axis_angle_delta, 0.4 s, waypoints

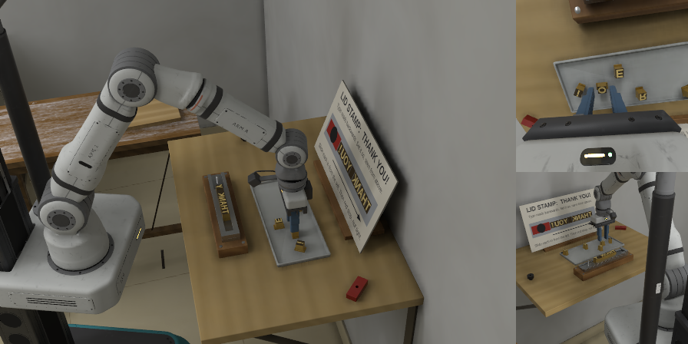R 586 66 50, 0 0 -100, -30 95 0, 28. Camera 725 -1154 1242, -13 75 -64, 99 13 -5

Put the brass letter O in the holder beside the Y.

position: 0.2 0.0 -2.1; rotation: -0.24 -0.47 0.85 0.3
